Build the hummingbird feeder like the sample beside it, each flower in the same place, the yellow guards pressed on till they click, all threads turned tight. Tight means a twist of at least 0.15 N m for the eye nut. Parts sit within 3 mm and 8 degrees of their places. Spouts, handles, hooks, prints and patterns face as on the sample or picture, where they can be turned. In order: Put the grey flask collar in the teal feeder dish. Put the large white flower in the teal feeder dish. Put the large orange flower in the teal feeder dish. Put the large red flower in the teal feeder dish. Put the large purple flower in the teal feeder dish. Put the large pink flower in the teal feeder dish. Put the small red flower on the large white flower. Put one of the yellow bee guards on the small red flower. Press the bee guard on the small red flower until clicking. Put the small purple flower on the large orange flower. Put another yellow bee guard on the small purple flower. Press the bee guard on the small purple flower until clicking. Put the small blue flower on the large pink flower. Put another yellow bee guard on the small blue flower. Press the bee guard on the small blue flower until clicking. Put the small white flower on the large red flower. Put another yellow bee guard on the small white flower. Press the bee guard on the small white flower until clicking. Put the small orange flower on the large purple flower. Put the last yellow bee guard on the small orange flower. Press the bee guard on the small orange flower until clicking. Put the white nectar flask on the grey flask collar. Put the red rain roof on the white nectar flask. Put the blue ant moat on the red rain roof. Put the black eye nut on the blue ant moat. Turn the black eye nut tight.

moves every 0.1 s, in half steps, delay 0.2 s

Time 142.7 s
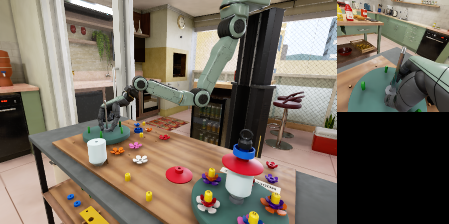C515 R428572436491592461402500522015t520532649i521579650m508553578r486551570e542542484

Rt500497500i499503500
Rt500495500i499505500m500500502r500499503
Rm500498505r500498506
Ri500503500m500499509r500499506
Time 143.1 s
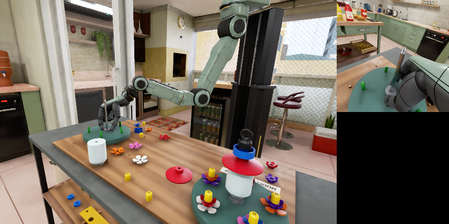C515 R428572436491592461402500522018t519530649i520581650m508553578r486551570e542542484

Rr501499506
Ri500501500m500501505
R502496501m500500503r500499503
R502486505
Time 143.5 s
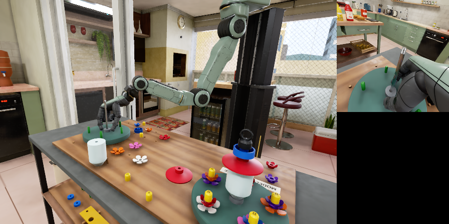C515 R428572436491592461402500522023t519527649i520585650m508552587r487549577e542542484

R502472514
R505446525
R507428530
R505432530
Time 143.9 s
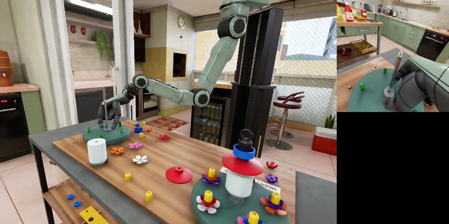C515 R428568438491592461402500522023t519527649i520586650m508552589r486548579e542542484

R504448522
R503472513
hold
hold
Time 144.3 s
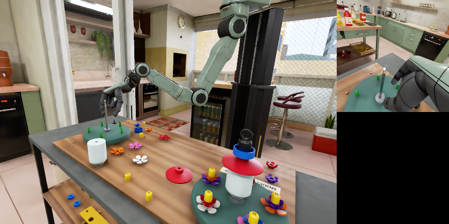C515 R429554444491591461402500522023t519527649i520586650m508552589r486548579e539541485

hold
Rt500496501i500506501m499501505
Rt500484502i501517502m498506526
Rt500471501i504529501m497533551
Rt500468499i508531499m499561553
